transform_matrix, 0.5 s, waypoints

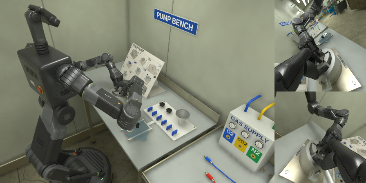R 361 -194 98, 6 24 -97, 23 94 25, 4, tips 16 34 124, 15 63 125, 7 45 63, -10 43 56, -22 41 51. L 382 -109 99, -5 -22 -97, 23 95 -22, 6, tips 15 -32 124, 16 -61 125, 6 -45 63, -10 -43 56, -22 -42 51. Base. Camera -375 -1004 910, 60 55 -59, 68 -74 0
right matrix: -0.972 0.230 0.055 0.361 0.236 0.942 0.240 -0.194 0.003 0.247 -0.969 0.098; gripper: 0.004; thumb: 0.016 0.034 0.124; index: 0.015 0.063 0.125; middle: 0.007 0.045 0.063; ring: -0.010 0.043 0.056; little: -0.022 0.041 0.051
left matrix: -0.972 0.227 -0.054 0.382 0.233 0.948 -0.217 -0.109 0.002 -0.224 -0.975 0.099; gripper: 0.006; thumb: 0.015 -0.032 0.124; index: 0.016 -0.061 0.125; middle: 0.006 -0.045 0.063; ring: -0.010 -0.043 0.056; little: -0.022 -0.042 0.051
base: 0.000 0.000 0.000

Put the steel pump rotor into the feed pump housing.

right matrix: -0.972 0.227 0.060 0.361 0.234 0.940 0.248 -0.192 0.000 0.255 -0.967 0.096; gripper: 0.000; thumb: 0.016 0.046 0.119; index: 0.017 0.050 0.120; middle: 0.007 0.044 0.064; little: -0.021 0.040 0.052
left matrix: -0.972 0.227 -0.054 0.383 0.234 0.946 -0.223 -0.109 0.001 -0.229 -0.973 0.096; gripper: 0.000; thumb: 0.016 -0.044 0.120; index: 0.018 -0.047 0.120; ring: -0.010 -0.044 0.056; little: -0.021 -0.041 0.051
